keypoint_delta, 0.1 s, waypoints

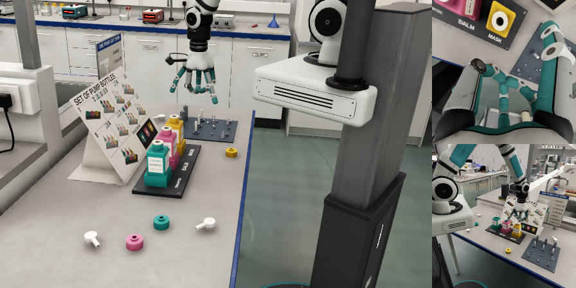R -46 418 1327, 1 100 1, 60 -1 80, 3, tips 0 -9 131, 91 -30 144, 6 7 131, -6 8 131, -99 -32 141. Base. Camera 633, 2 42 91, 100 -4 0

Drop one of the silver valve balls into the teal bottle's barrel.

R469503429501499500495500493t500515486i499500501m486488484r511486485l498499499 B501500500
